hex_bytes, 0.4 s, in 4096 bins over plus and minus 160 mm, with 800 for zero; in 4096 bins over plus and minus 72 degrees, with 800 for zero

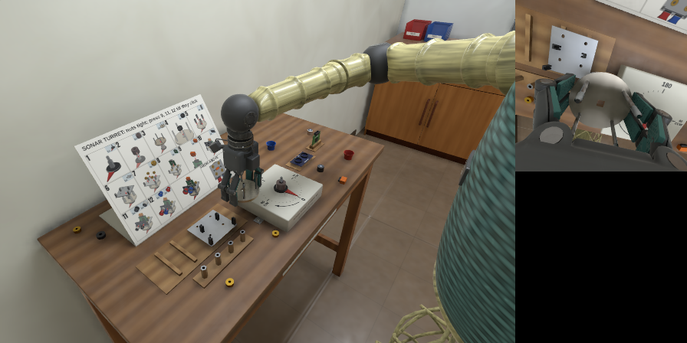R -44 530 633, -1 100 1, 61 0 79, 90. Base. Camera 648, 0 59 81, 100 0 0

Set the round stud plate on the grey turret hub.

6D3CE375380080080048F800800800
